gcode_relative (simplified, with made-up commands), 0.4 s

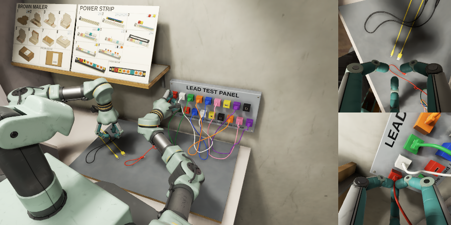R 712 198 249, 98 18 0, -1 7 -100, 6, tips 0 -11 131, 9 5 129, -10 6 131. L 444 348 142, 0 0 -100, 85 53 0, 27, tips 0 21 132, 19 -11 133, -19 -11 133. Base. Camera -53 -350 799, 66 50 -56, 57 -82 -6

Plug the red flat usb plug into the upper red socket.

T1 G91 G1 X-4.8 Y-0.4 Z-0.1 A0.0 B0.0 C0.0 S0.0
T1 M100 (thumb) 0.0 -16.1 10.2
T1 M100 (index) 16.9 9.6 13.6
T1 M100 (middle) -17.1 10.2 14.2
T2 G91 G1 X0.5 Y0.2 Z-0.3 A0.0 B0.0 C0.0 S27.4
